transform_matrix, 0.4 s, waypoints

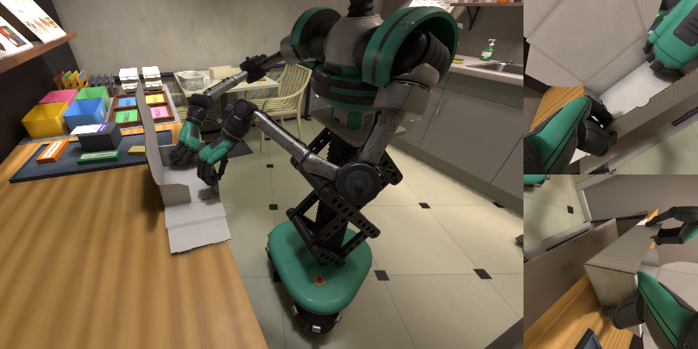R 577 -142 844, 69 -12 -72, -7 97 -23, 4, tips 16 38 123, 21 57 124, 4 56 124, -12 52 120, -28 58 109. L 479 51 874, -1 1 -100, -100 -5 1, 5, tips 13 -39 122, 20 -58 123, 4 -60 123, -13 -60 122, -27 -62 109. Base. Camera 543 657 1291, -27 -78 -57, -94 33 0
right matrix: -0.725 -0.075 0.685 0.577 -0.211 0.970 -0.118 -0.142 -0.656 -0.230 -0.719 0.844; gripper: 0.004; thumb: 0.016 0.038 0.123; index: 0.021 0.057 0.124; middle: 0.004 0.056 0.124; ring: -0.012 0.052 0.120; little: -0.028 0.058 0.109
left matrix: 0.054 -0.998 -0.015 0.479 -0.998 -0.054 0.010 0.051 -0.011 0.014 -1.000 0.874; gripper: 0.005; thumb: 0.013 -0.039 0.122; index: 0.020 -0.058 0.123; middle: 0.004 -0.060 0.123; ring: -0.013 -0.060 0.122; little: -0.027 -0.062 0.109
base: 0.000 0.000 0.000

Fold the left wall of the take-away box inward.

right matrix: -0.716 -0.079 0.694 0.576 -0.218 0.969 -0.115 -0.139 -0.663 -0.234 -0.711 0.841; gripper: 0.000; thumb: 0.010 0.069 0.107; index: 0.021 0.041 0.117; middle: 0.004 0.053 0.122; ring: -0.012 0.051 0.120; little: -0.028 0.059 0.109
left matrix: 0.046 -0.999 -0.015 0.474 -0.999 -0.047 0.007 0.044 -0.007 0.015 -1.000 0.873; gripper: 0.000; thumb: 0.018 -0.054 0.117; index: 0.020 -0.049 0.120; middle: 0.004 -0.057 0.123; ring: -0.013 -0.056 0.122; little: -0.028 -0.058 0.109
base: 0.000 0.000 -0.001
